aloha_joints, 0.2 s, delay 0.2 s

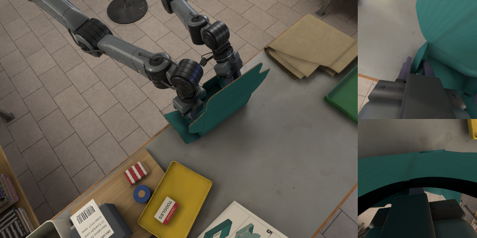R joints 57 -12 -6 45 -11 -99 23, 695 -78 64, 7 0 -100, 1 -100 0, 0. L joints 34 -4 -18 76 18 -71 16, 723 126 46, 64 1 -77, 20 -97 16, 32. Torso joints 273. Base. Camera 929 -281 722, -35 22 -91, 65 76 -6
[0.592, -0.064, -0.322, 1.332, 0.319, -1.244, 0.273, 0.35, 0.992, -0.204, -0.110, 0.792, -0.188, -1.735, 0.410, 0.00, 0.273, 0.000, 0.000, 0.000]

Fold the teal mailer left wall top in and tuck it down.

[0.619, -0.031, -0.309, 1.281, 0.144, -1.259, 0.120, 0.25, 0.975, -0.203, -0.112, 0.796, -0.189, -1.732, 0.412, 0.00, 0.272, 0.000, 0.000, 0.000]
